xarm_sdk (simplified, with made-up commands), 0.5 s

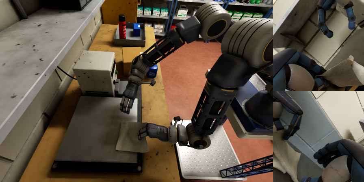R 810 135 144, 15 48 -86, 26 82 51, 40, tips 12 13 104, 18 66 105, 3 66 105, -10 66 102. L 754 234 114, 64 -5 -76, -76 7 -65, 0, tips 11 -31 103, 18 -39 104, 3 -38 105, -11 -39 102. Camera 794 441 618, -3 -66 -75, -100 -2 5
right.set_servo_cartesian([810.2, 134.6, 144.2, 149.6, -0.2, 162.4])
right.set_gripper_position(420)
right.move_thumb(12.4, 13.2, 104.4)
right.move_index(17.6, 65.7, 105.4)
right.move_middle(3.4, 65.6, 105.2)
right.move_ring(-10.3, 66.0, 102.2)
left.set_servo_cartesian([754.3, 233.8, 113.8, -139.8, 0.3, -95.2])
left.set_gripper_position(0)
left.move_thumb(11.1, -30.6, 102.7)
left.move_index(17.9, -39.2, 104.5)
left.move_middle(3.0, -38.2, 105.5)
left.move_ring(-10.8, -38.6, 101.7)

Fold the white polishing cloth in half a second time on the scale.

right.set_servo_cartesian([834.3, 183.0, 129.4, 145.5, 0.0, 165.6])
right.set_gripper_position(421)
right.move_thumb(12.5, 12.9, 104.5)
right.move_index(17.5, 65.2, 105.4)
right.move_middle(3.4, 64.9, 104.8)
right.move_ring(-10.4, 66.2, 102.2)
left.set_servo_cartesian([723.0, 235.8, 97.3, -131.8, -0.2, -95.0])
left.move_thumb(18.8, -64.9, 81.4)
left.move_index(14.1, -15.9, 89.7)
left.move_middle(4.9, -25.4, 97.8)
left.move_ring(-10.7, -39.3, 101.7)
